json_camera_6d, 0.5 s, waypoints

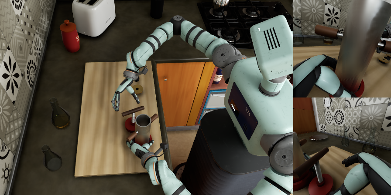R -82 33 1080, 26 95 18, -91 31 -29, 81, tips 13 -10 103, 18 88 105, 3 90 105. L -22 175 1041, 15 -30 94, 98 19 -10, 72, tips 13 6 105, 18 -78 105, 4 -79 106. Base. Camera 1868, 4 -62 -78
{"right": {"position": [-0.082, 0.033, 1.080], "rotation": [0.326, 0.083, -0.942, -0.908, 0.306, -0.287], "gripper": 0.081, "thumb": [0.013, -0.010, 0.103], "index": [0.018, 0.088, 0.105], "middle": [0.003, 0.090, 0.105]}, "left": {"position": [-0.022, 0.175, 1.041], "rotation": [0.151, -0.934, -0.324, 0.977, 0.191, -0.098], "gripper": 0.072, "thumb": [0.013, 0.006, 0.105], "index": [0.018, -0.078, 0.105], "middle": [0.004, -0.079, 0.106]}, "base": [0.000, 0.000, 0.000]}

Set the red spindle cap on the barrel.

{"right": {"position": [-0.076, 0.055, 1.085], "rotation": [0.329, 0.085, -0.940, -0.907, 0.305, -0.290], "gripper": 0.081, "thumb": [0.013, -0.010, 0.103], "index": [0.018, 0.089, 0.105], "middle": [0.003, 0.090, 0.105]}, "left": {"position": [-0.022, 0.176, 1.042], "rotation": [0.147, -0.935, -0.323, 0.977, 0.189, -0.102], "gripper": 0.056, "thumb": [0.014, -0.035, 0.104], "index": [0.016, -0.048, 0.102], "middle": [0.002, -0.063, 0.104]}, "base": [0.000, 0.000, 0.000]}
